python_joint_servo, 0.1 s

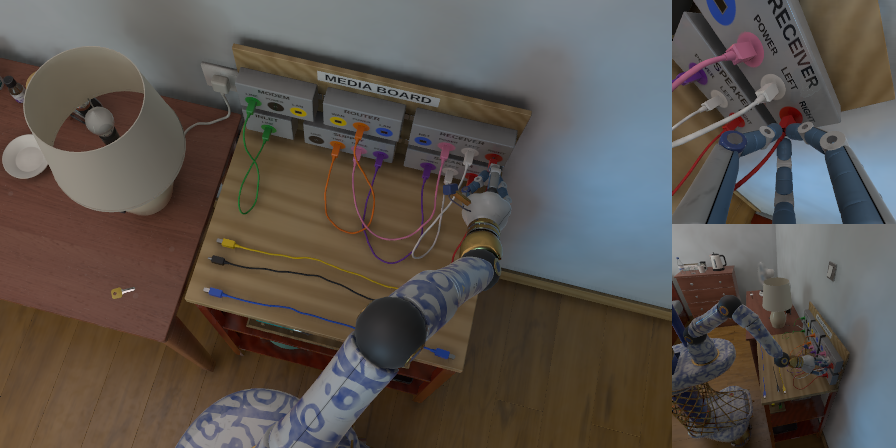R joints 34 47 -5 95 -51 -38 95, 683 -336 951, 90 -12 -41, 9 -88 46, 7, tips 0 -11 147, 10 6 146, -10 6 147. Torso joints 523. Base. Camera 92 -105 2248, 33 4 -94, 12 -99 0
arm.servo_j([0.592, 0.825, -0.092, 1.650, -0.895, -0.665, 1.658])
arm.gripper.move(0.007)
arm.move_thumb(0.000, -0.011, 0.147)
arm.move_index(0.010, 0.006, 0.146)
arm.move_middle(-0.010, 0.006, 0.147)
torso.move(0.523)
base.move(0.000, 0.000, 0.000)

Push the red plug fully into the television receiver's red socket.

arm.servo_j([0.588, 0.836, -0.087, 1.624, -0.901, -0.650, 1.671])
arm.gripper.move(0.000)
arm.move_thumb(0.000, -0.007, 0.145)
arm.move_index(0.005, 0.003, 0.144)
arm.move_middle(-0.005, 0.003, 0.144)
